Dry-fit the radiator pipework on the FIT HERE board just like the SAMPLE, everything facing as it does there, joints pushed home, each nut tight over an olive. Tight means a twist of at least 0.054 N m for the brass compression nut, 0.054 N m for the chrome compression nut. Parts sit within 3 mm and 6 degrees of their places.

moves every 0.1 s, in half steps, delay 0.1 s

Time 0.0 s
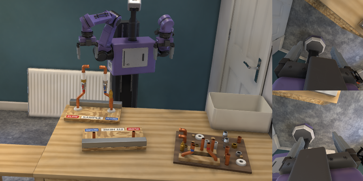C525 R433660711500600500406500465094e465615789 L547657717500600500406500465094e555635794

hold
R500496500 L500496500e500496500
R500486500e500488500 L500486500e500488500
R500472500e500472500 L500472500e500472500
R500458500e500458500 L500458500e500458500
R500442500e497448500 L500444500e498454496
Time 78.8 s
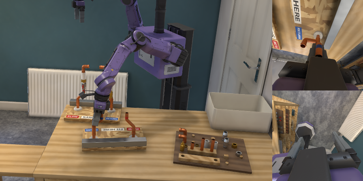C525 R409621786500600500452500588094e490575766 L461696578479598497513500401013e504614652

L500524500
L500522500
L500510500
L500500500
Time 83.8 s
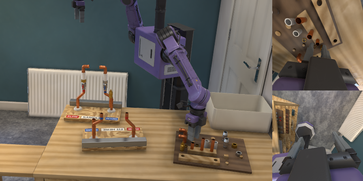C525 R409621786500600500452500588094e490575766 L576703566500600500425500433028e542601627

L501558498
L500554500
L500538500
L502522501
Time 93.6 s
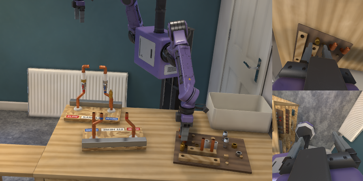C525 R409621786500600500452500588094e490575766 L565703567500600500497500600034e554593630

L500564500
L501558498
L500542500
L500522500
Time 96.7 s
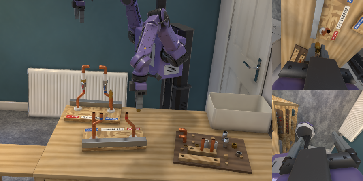C525 R409621786500600500452500588094e490575766 L508671578501600500481500598020e530585654

L342494532500488500500e436544510
L342506532500488503500e440550500
L345520532500490503500
L350536531500492503500
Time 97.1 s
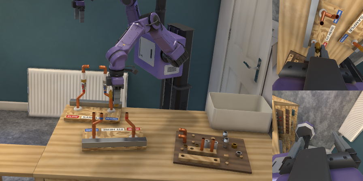C525 R409621786500600500452500588094e490575766 L479669584501600500473500596020e517594655

L370542528499494502500
L399542522
L435532514
L468518506
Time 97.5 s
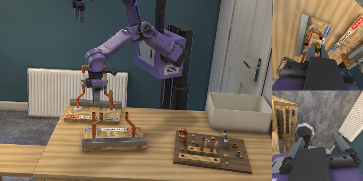C525 R409621786500600500452500588094e490575766 L460675588501600500470501595020e511602653

L489508502
hold
hold
hold
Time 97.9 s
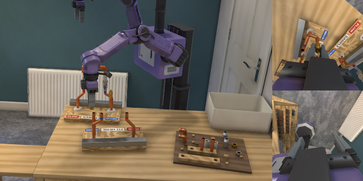C525 R409621786500600500452500588094e490575766 L456677589500600500470501595020e509605652

L509506502
L516512505502500501500
L518518506
L512522504
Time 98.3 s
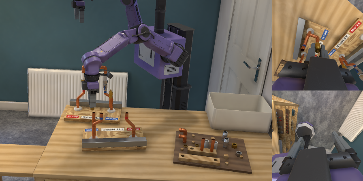C525 R409621786500600500452500588094e490575766 L458679590500600500470500595020e509604653

L506526502
L503528500
L501532498
L501532498
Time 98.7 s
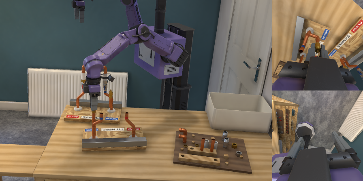C525 R409621786500600500452500588094e490575766 L459683590500600500470500595020e509605653

L500530500
L502526501
L500520500
L500524500
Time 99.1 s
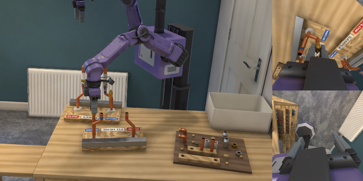C525 R409621786500600500452500588094e490575766 L459686590499600500470500595020e508606653

hold
hold
L501510498
L501498498e496502505
L501496498e496500505
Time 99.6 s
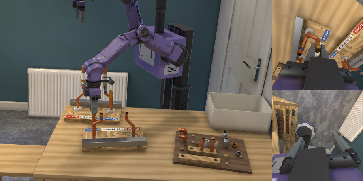C525 R409621786500600500452500588094e490575766 L459686590499600499470500595020e508606653

hold
hold
hold
hold
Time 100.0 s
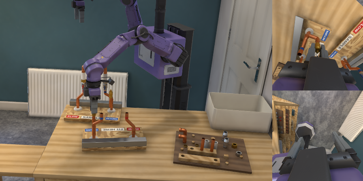C525 R409621786500600500452500588094e490575766 L459686590500600500470500595020e508606653

hold
L500500500
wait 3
L500500500500500500517
hold
hold
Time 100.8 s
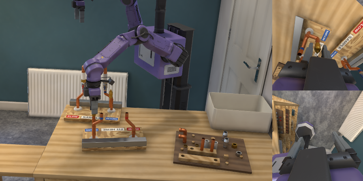C525 R409621786500600500452500588094e490575766 L459686590500600500470500595037e508606653

hold
L500494500
L500482500
L501460498
L503430500
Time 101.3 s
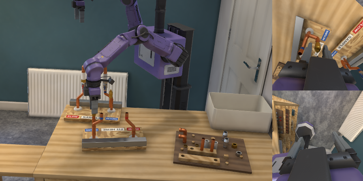C525 R409621786500600500452500588094e490575766 L459685590500600500470500595037e508606653

L517406500500496500500
L548392503498490499500
L588402503501484498500e545426536
L626424504501478498500e553420546
